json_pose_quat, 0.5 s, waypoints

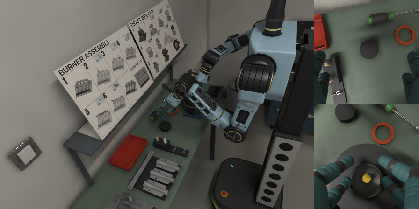R 394 -17 155, 38 31 -87, 63 -77 0, 33, tips 19 -25 131, 19 25 131, -19 31 132, -19 -31 132. L 448 190 184, 49 -13 -87, -24 -97 1, 112, tips 19 66 131, 19 -66 131, -19 -66 131, -19 65 131. Base. Camera 44 921 876, 43 -66 -62, -88 -45 -13
{"right": {"position": [0.394, -0.017, 0.155], "rotation": [0.086, -0.910, -0.326, -0.242], "gripper": 0.033, "thumb": [0.019, -0.025, 0.131], "index": [0.019, 0.025, 0.131], "middle": [-0.019, 0.031, 0.132], "ring": [-0.019, -0.031, 0.132]}, "left": {"position": [0.448, 0.190, 0.184], "rotation": [0.035, 0.959, -0.114, 0.257], "gripper": 0.112, "thumb": [0.019, 0.066, 0.131], "index": [0.019, -0.066, 0.131], "middle": [-0.019, -0.066, 0.131], "ring": [-0.019, 0.065, 0.131]}, "base": [0.000, 0.000, 0.000]}

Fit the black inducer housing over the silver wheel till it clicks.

{"right": {"position": [0.394, -0.017, 0.158], "rotation": [0.085, -0.909, -0.326, -0.244], "gripper": 0.067, "thumb": [0.019, -0.045, 0.131], "index": [0.019, 0.045, 0.131], "middle": [-0.019, 0.006, 0.124], "ring": [-0.019, -0.006, 0.124]}, "left": {"position": [0.448, 0.190, 0.185], "ring": [-0.019, 0.066, 0.131]}}
